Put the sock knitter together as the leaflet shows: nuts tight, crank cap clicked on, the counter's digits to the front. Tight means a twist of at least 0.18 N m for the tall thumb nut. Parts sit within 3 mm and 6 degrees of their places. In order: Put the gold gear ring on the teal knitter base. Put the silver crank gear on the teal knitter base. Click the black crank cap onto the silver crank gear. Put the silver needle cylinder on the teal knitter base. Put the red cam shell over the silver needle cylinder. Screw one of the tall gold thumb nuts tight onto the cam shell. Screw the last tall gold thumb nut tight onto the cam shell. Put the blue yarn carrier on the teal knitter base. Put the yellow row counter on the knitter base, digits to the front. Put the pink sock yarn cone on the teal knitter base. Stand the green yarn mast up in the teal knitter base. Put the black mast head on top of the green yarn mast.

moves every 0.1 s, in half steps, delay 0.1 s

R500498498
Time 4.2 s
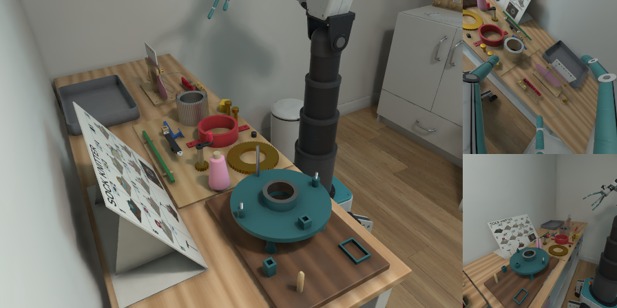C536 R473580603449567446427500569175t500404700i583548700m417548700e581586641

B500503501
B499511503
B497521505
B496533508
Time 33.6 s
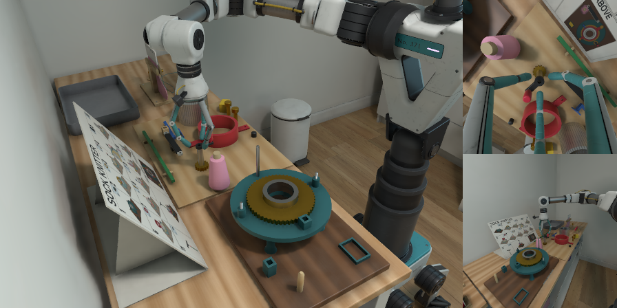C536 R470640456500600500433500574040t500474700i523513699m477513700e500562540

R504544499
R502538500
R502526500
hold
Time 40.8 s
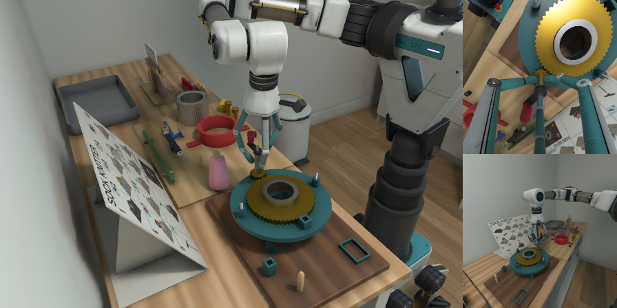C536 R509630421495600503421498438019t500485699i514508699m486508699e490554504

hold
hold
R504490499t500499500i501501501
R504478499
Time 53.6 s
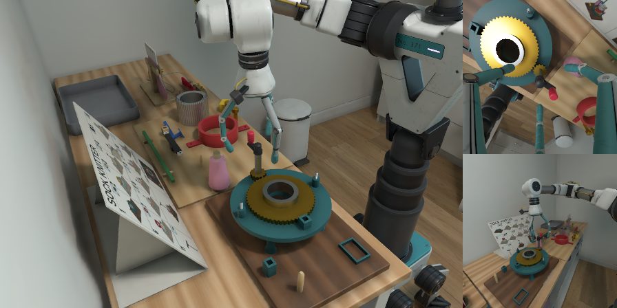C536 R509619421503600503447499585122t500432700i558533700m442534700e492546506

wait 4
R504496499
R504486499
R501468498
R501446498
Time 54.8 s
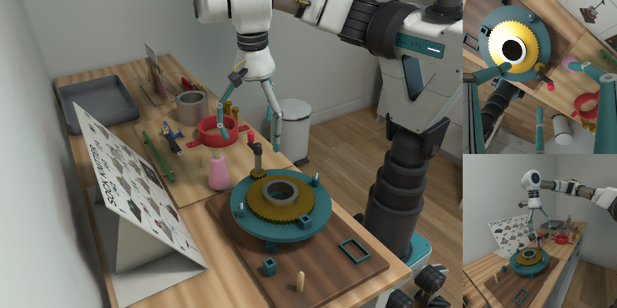C536 R508606422503600503448499586128t500430700i561535700m439535700e494541509

R455482605500526500500
R448508619500528502500
R446520626500530502500
R445524624500530502500e539544622
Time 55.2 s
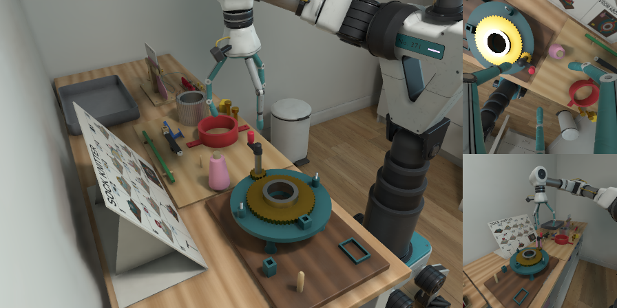C536 R500604439503600502462500592128t500430700i561535700m439535700e498546529

R447524624500530502500
R447522624502530501500
R447522624502530501500
R445522624502530501500
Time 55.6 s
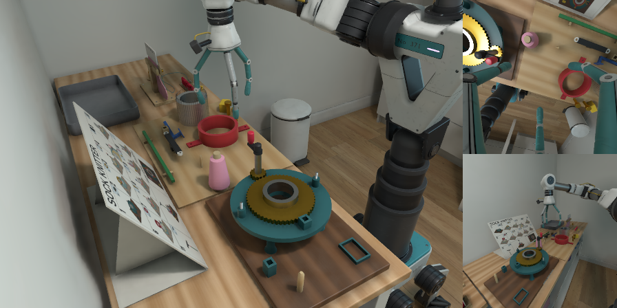C536 R490608461503600501479500598128t500430700i561535700m439535700e506554548

R445522624500530502500
R448522626500530502500
R447524624501530504500
R445522624503530503500
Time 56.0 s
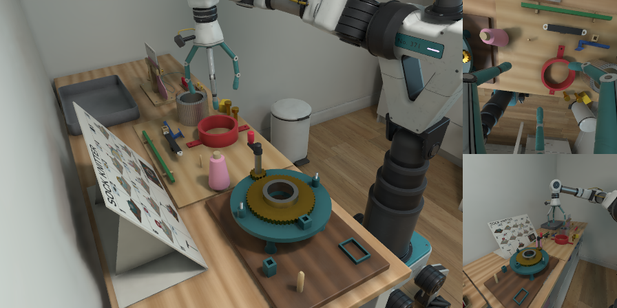C536 R480613483503600500497500600128t500430700i561535700m439535700e516563562

R445522624503530503500
R445522624500532502500
R445522624500532502500
R445522624500530502500
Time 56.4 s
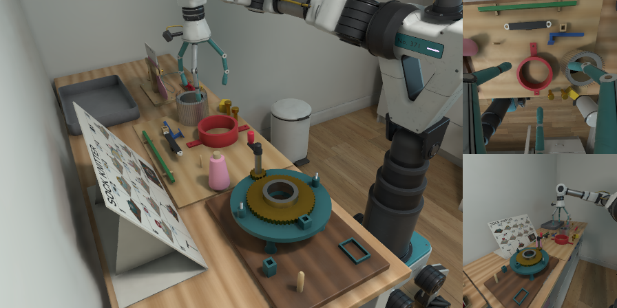C536 R470617504502600500515500599128t500430700i561535700m439535700e525569571

R445522624501530504500
R454532610503526503500
R468546582502520501500e526520516
R481554548502512501500e519518510
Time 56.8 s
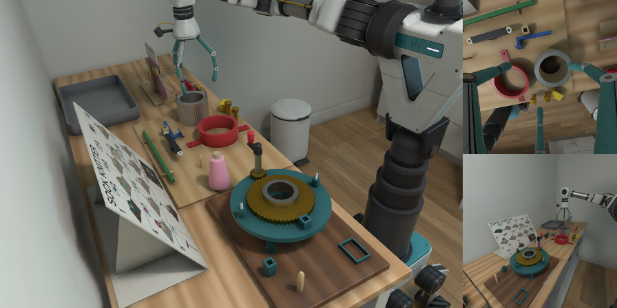C536 R460622525501600499532500595128t500430700i561535700m439535700e531572575

R491552521e514514507
R499536504500502502500e509508504
R504520499e507504503
R504510499e504504501
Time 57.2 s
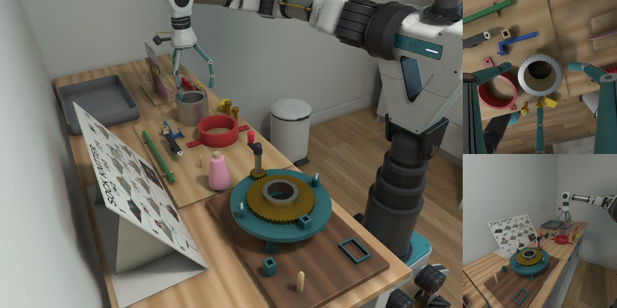C536 R458631529501600500536500593128t500430700i561535700m439535700e533574576

Re502502500
hold
hold
hold
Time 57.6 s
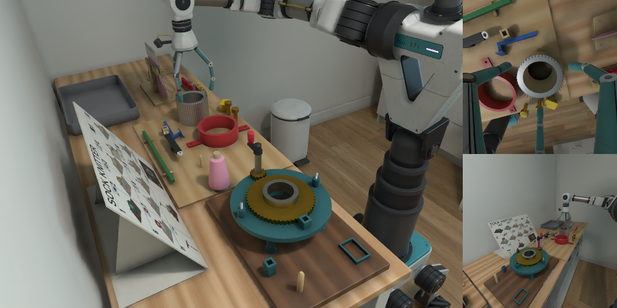C536 R458632529500600500536500593128t500430700i561535700m439535700e533574576

R504514499
R504532499
R504548499
R504552499
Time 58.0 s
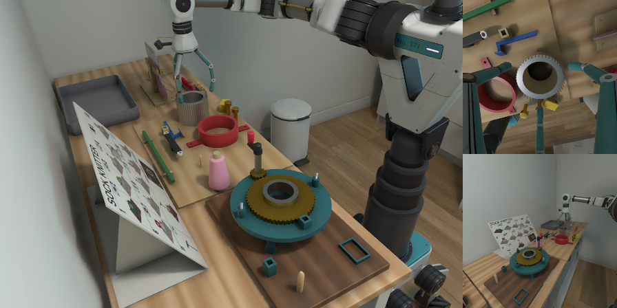C536 R458635529500600500536500593128t500430700i561535700m439535700e533575576

R504548499
R504542499
R502526500
hold
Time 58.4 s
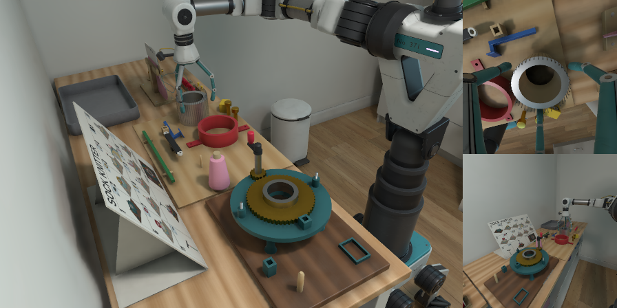C536 R458644529500600500536500593128t500430700i561535700m439535700e534575577

hold
hold
Rt500502500i498499500m501499500
Rt500508500i493496500m506496500
Rt500511500i490494500m509494500
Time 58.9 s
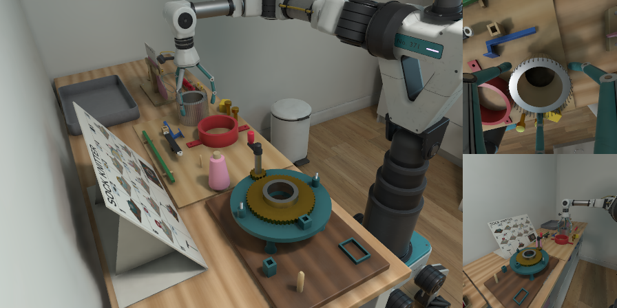C536 R458645529500600500536500593123t500433700i558534700m441534700e534575577

Rt500511500i490494500m509494500
Rt500511500i490494500m510495500
Rt500500499i499500500m500501500
Rt500510500i486492500m513493500
Rt500522498i472484497m528484497
R504492499t500531497i462477494m538478494
R504476499
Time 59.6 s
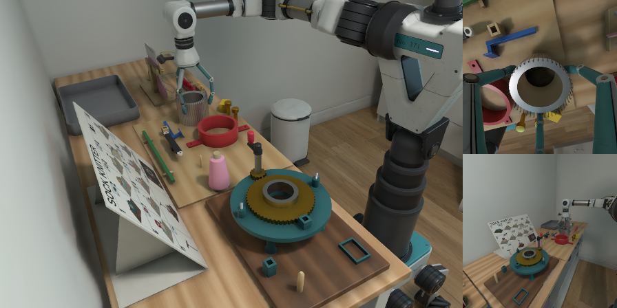C536 R458645529500600500536500593103t500443699i550529700m449530700e534575577

R504452499m537478494
R503416497i462477493
R503388495
R505366495
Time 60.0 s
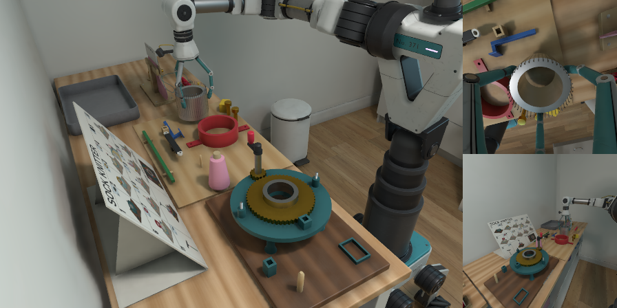C536 R458635529500600500536500593103t500443699i550530700m449530700e534574577

R506358490
R514360474
R526372453
R540396425
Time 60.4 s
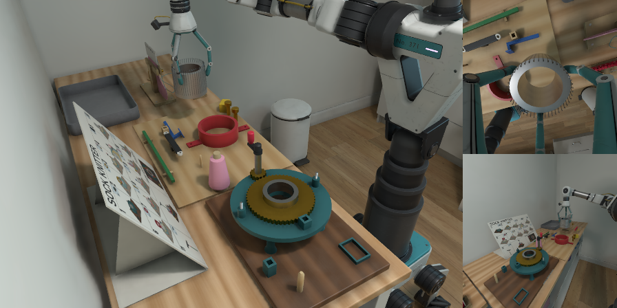C536 R460612526500600499536501593103t500443699i550530700m450530700e529571574

R549422404
R556446388e466472471
R558462381500502500500
R561472376
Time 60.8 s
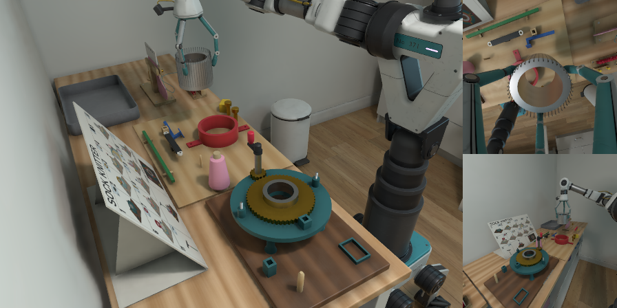C536 R468602508500600500536500593103t500443699i550530700m450530700e523566568

R563476376i463477493m536477494
R561476376500502498500
R562476378
R562474378
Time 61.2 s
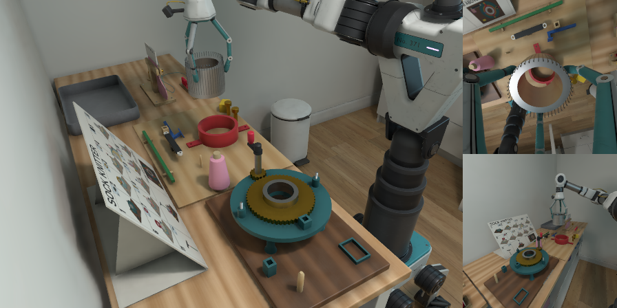C536 R478599487500600500537500593103t500443699i550530700m449529700e514561560

R562474378e463440441
R561476376e467430440
R562474378
R563472376
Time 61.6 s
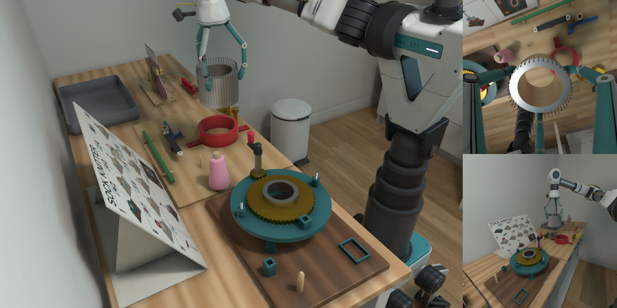C536 R488596466500600500537499593103t500443699i550529700m449529700e507550548

R563474378
R562476378498502500500
R562476378e469458403
R562476378e476452399
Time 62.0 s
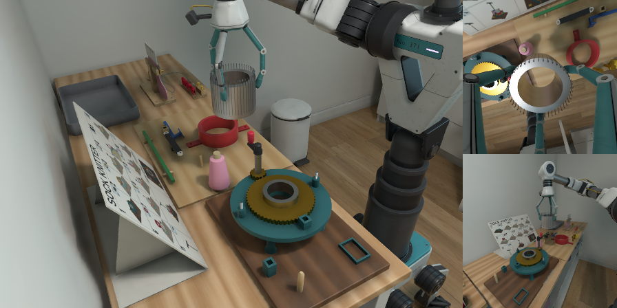C536 R498593445500600500538500593103t500443699i550530700m449529700e500542530

R562474378500502498500e481452395
R562474378
R562474378
R562476378
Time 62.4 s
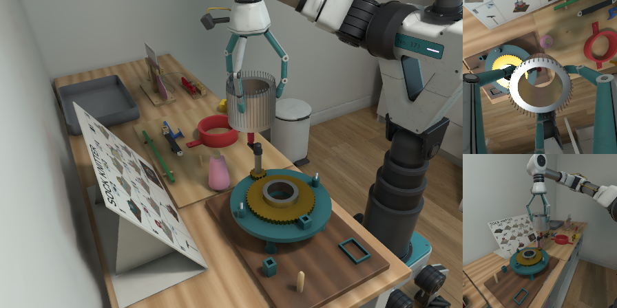C536 R508590424501600501538499592103t500443699i550529700m449529700e497533510

R562482378i464476493m538479494
R558506388498502500500e504484394
R552536399e502498407
R537574432e493522436
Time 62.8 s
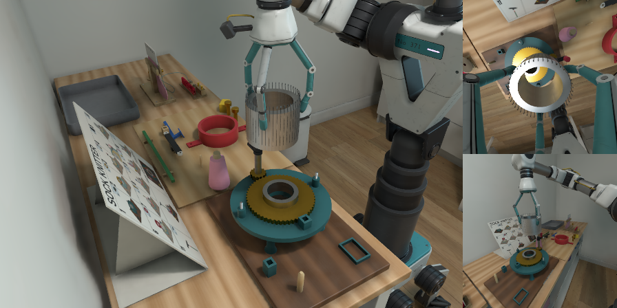C536 R518591404501600501539499592103t500443699i550529700m450530700e498530489

R522600462e484540467
R509606487e479548491
R504596499e482544500
R502570500i463477493m536477494
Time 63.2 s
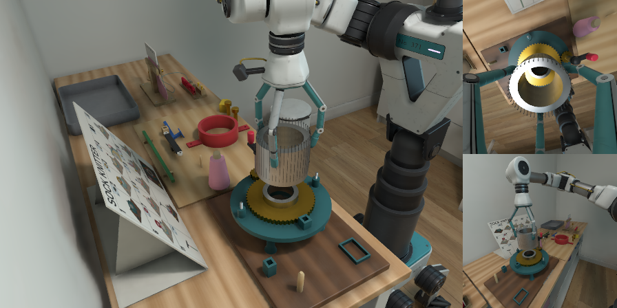C536 R520609399501600500539499592103t500443699i550529700m450530700e495536484

R504546501
R504524499
R504512501
hold
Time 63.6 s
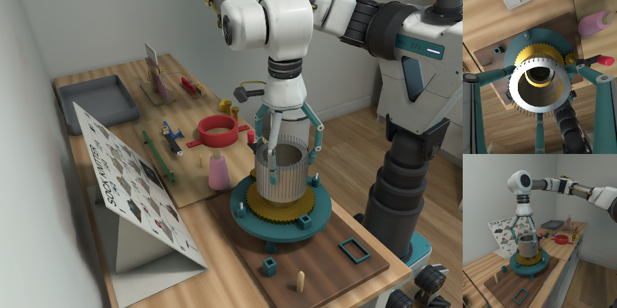C536 R520616399501600500539500592103t500443699i550529700m449529700e494539484

hold
hold
R501500498
R501508498
R501512498
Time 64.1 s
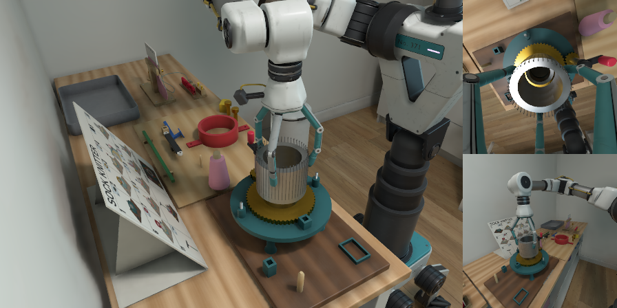C536 R520618399501600500539500592103t500443699i550529700m449529700e494540484

R503510497
R504508499
R504510499
R502514500
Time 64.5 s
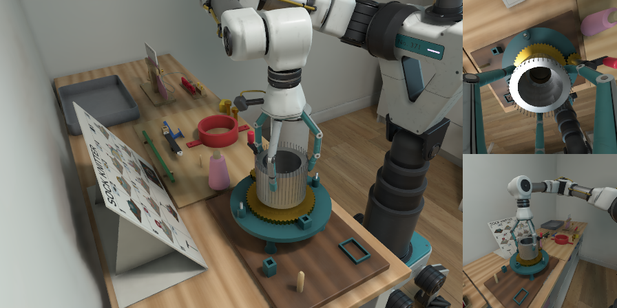C536 R520621399501600500539500592103t500443699i550529700m449529700e493542483

R502514500
hold
R504500499
hold
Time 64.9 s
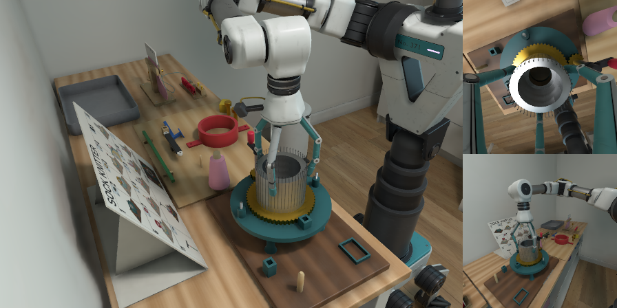C536 R520623399501600500539500592103t500443699i550529700m449529700e493543483

hold
R504498499t500515500i481489499m519489499
Rt500499500i500500501m500500501
Ri501500500m499500500
Rt500499500i501501500m499500500
Rt500499500i501501500m498500500
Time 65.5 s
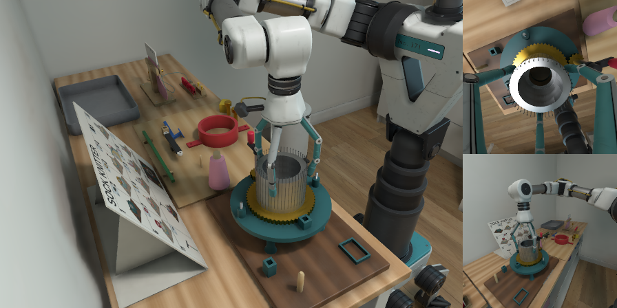C536 R520623399501600500539500592108t500440699i553531700m447530700e493543483

R502498501t500498500i501501500m498501500
Rt500490500i507504500m493504500
Rt500486500i511506499m489507499
Rt500484500i514508499m486509499
Rt500488500i511506499m488507499
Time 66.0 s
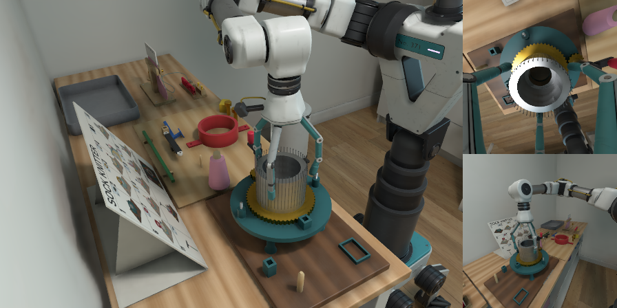C536 R520623399501600500539500592135t500426699i564537699m436537700e493543483

Ri507504500m494504500
Rm498501500
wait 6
R502486500
R502468500
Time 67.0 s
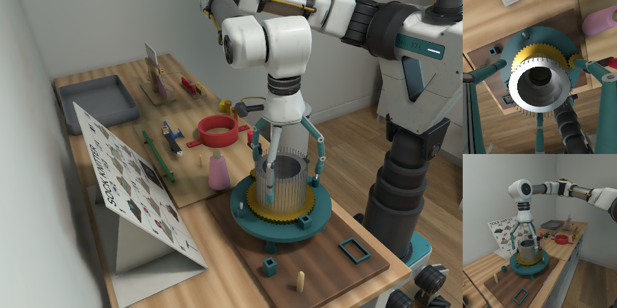C536 R520623399501600500539500592150t500419699i571541699m430541699e493543483

R502450500
R504438499
R504428499
R502420501e513464509
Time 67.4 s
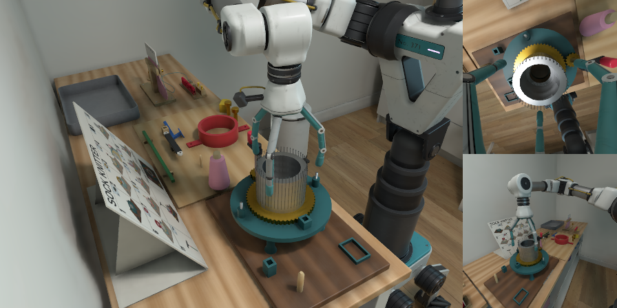C536 R520615399501600500539500592150t500419699i571541699m430541699e494539484

R493432524500504500500
R478462563500512500500
R464498599500518500500
R455518620502522500500
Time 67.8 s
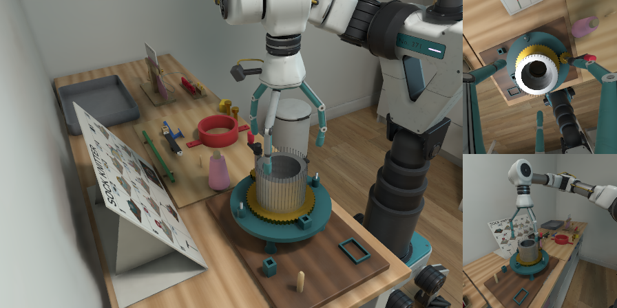C536 R518606405501600499543500590150t500419699i571541699m430541699e495536494

R452526627502522500500e501530635
R454528628502522500500
R454530628500522502500
R456530626502522501500
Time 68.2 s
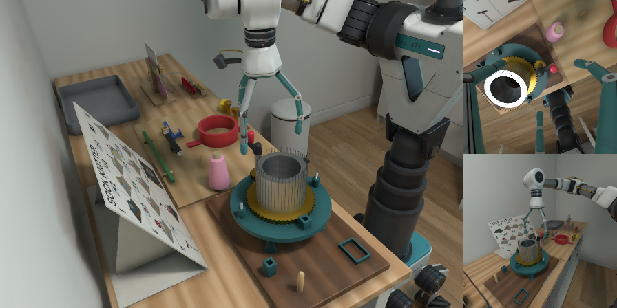C536 R509610427501600499554500584150t500419699i571541699m430541699e496542518

R456530626502522500500
R454530624502524500500e541552630
R454530626502524500500e551552626
R454530626502524501500e557554620
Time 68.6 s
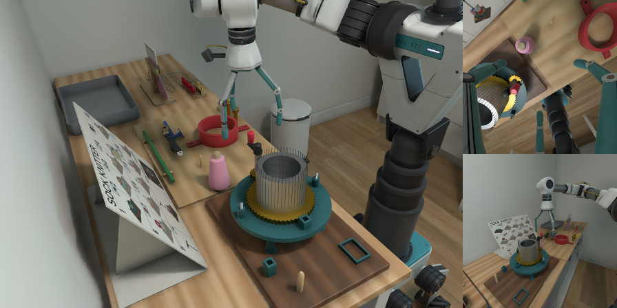C536 R500616448501600499565500576150t500419699i571541699m430541699e502551540

R454530626502522501500e562560613
R454530626502522501500e569562607
R454530626500522502500e574560595
R454530626502522501500
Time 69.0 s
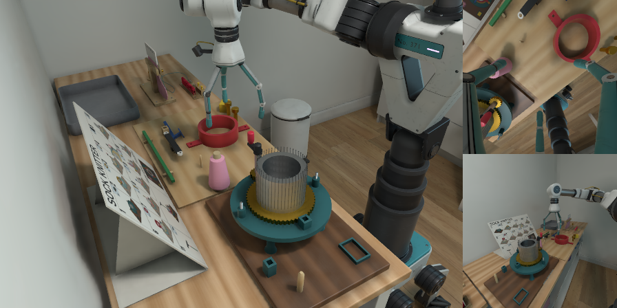C536 R492622471501600499575500566150t500419699i571541699m430541699e513561559

R453534622500522502500
R456542619502522500500
R467558596502518500500
R479574560
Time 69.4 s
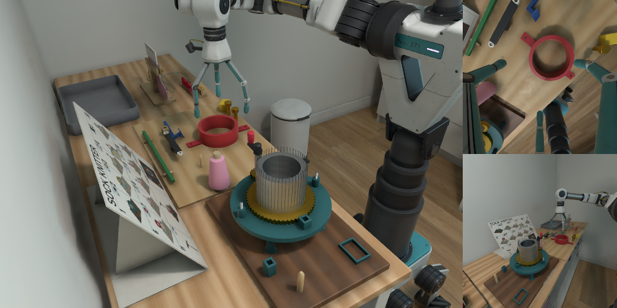C536 R483629492501600499583500556150t500419699i571541699m430541699e525570571

R492576527502504501500
R499562506
R502542500
R503524497
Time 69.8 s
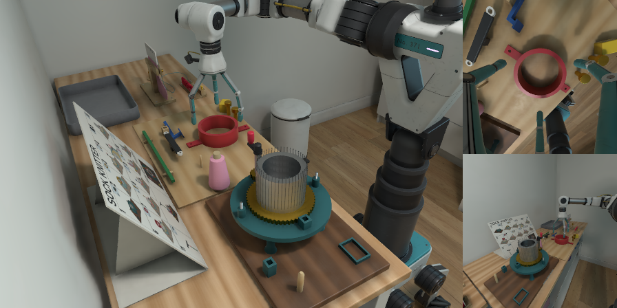C536 R481641497501600500585499553150t500419699i571541699m430541699e528572573

R502512500
hold
hold
hold
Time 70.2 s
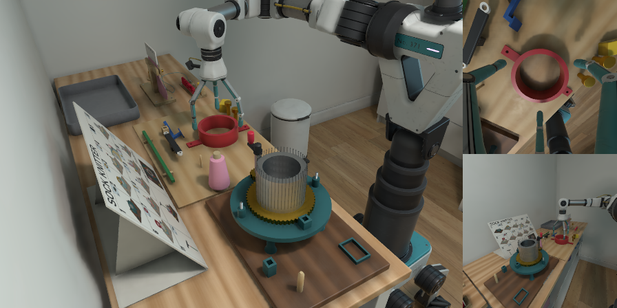C536 R481644497500600500585500553150t500419699i571541699m430541699e528573573

R504514499
R504534499
R504546499
R502544500
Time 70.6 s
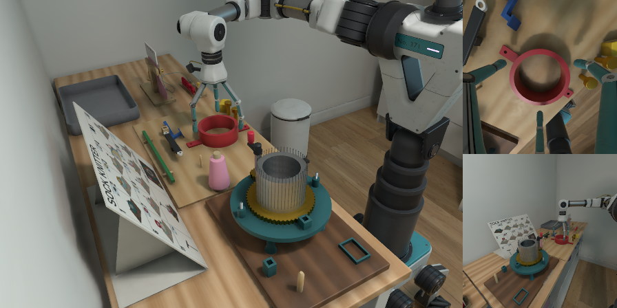C536 R482648497501600500585499553150t500419699i571541699m430541699e528573573

R502528500
hold
hold
hold
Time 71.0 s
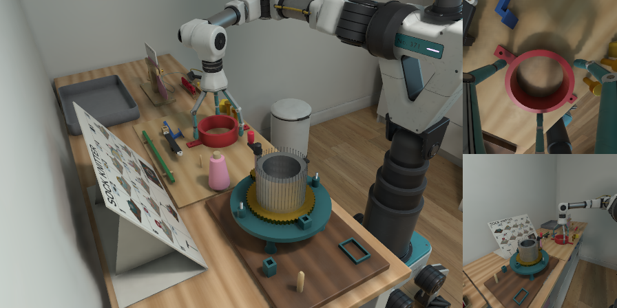C536 R481652497500600500585500553150t500419699i571541699m430541699e528573573

Rt500503500i497498500m503498500
Rt500509500i492495500m508496500
Rt500513500i489494500m511494500
Rt500513500i489494500m511494500
Rt500505500i498499500m502498500
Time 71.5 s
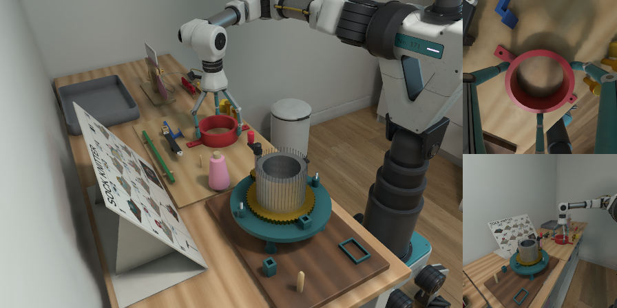C536 R481652497500600500585500553128t500430699i561536699m439536699e528573573

Rt500510501i487492501m513492501
Rt500522501i472483501m528483501
Rt500531499i461477498m540477498
R502494500m539478498
R502476500
R504452499
R503418497t500529500
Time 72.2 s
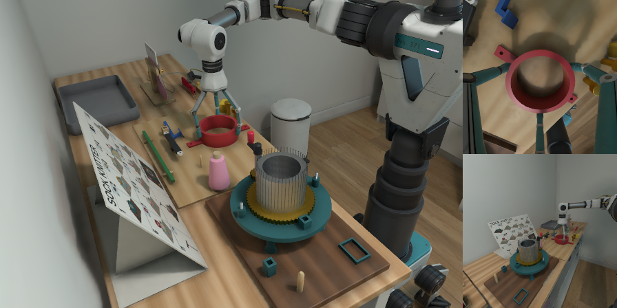C536 R481651498501600500585499553125t500433699i560535700m440535700e528573573

R504390499
R503372497
R506364490
R512366474500500500500
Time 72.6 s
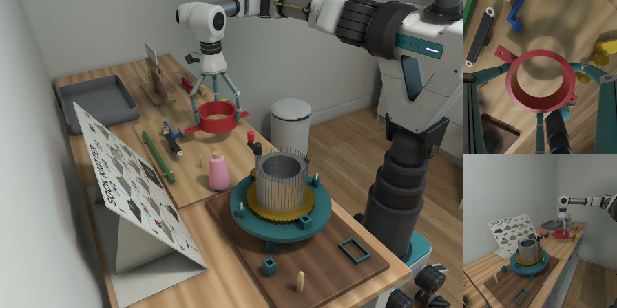C536 R481633497500600500585500553125t500433699i560535700m440535700e527571572

R520374456
R530392429
R538412409
R546436390
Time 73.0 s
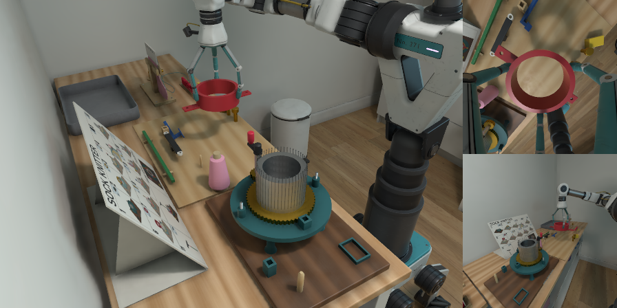C536 R485613489500600499585500553125t500433699i560535700m440535700e519565565

R548452382e446428429
R551460377
R551462379
R553464378
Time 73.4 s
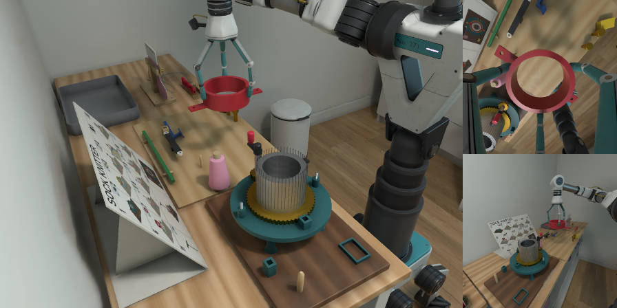C536 R492605469500600500585500553124t500433699i560535700m440535700e509552551

R551466377e453448404
R551464377e459446397
R551464377e466444393
R553464376e472448392
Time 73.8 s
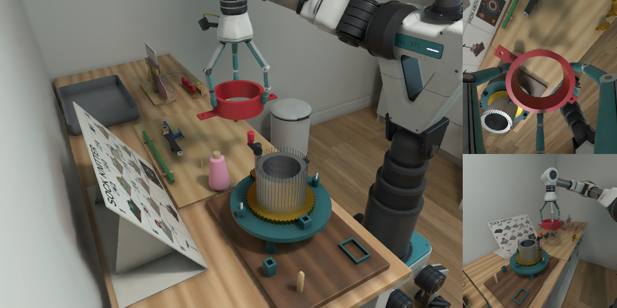C536 R501600448500600500585500553125t500433699i560535700m440535700e501542532

R553464376e477452388
R553464376e483456387
R551464379e491458385
R551466379e497462384
